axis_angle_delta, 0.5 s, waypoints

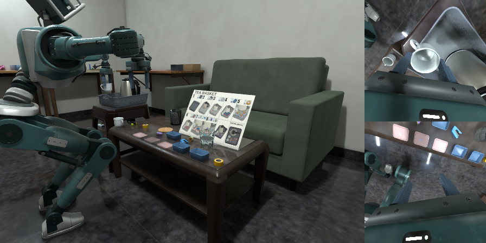R 359 -239 722, 1 0 -100, 63 -78 0, 70. L 398 486 683, 0 -1 -100, 73 68 0, 68. Base. Camera -49 -1198 817, 55 79 -26, 82 -57 -1

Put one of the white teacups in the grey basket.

left position: 0.1 9.3 -2.4; rotation: 0.01 0.01 -1.00 15.7; gripper: 6.4
base: 0.0 0.0 0.0
